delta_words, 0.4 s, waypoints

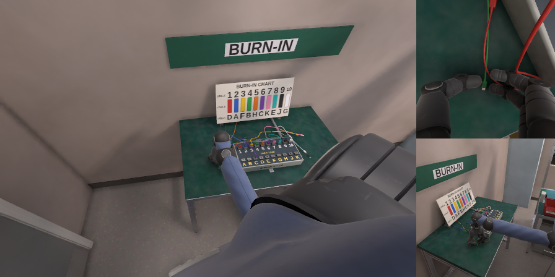R 74 950 584, 4 100 5, 88 -1 -48, 14, tips 0 -19 159, 15 18 160, -15 17 160. Base. Head -35 50. Camera 953, 0 77 64, 100 0 0

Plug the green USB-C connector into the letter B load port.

R down 1 tipnear 1 tipleft 1 close 10t500505500i500495500m500495500 B500501500 E501500
